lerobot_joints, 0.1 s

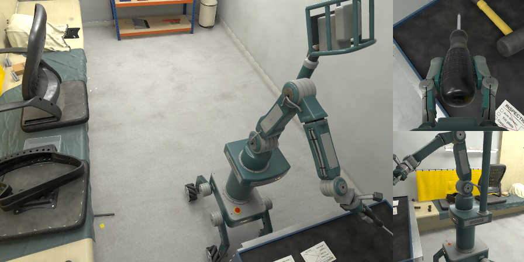R joints -3 4 121 83 42 70, 505 160 697, 53 69 -49, 79 -61 -1, 31. Base. Camera 644 -646 1569, -60 27 -75, 32 94 9
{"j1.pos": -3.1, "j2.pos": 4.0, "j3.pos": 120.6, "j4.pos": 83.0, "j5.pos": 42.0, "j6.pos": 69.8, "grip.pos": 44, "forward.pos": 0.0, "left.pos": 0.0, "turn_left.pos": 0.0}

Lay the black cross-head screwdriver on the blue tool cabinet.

{"j1.pos": -4.3, "j2.pos": 9.9, "j3.pos": 119.2, "j4.pos": 90.3, "j5.pos": 42.4, "j6.pos": 61.3, "grip.pos": 0, "forward.pos": 0.0, "left.pos": 0.1, "turn_left.pos": 0.0}
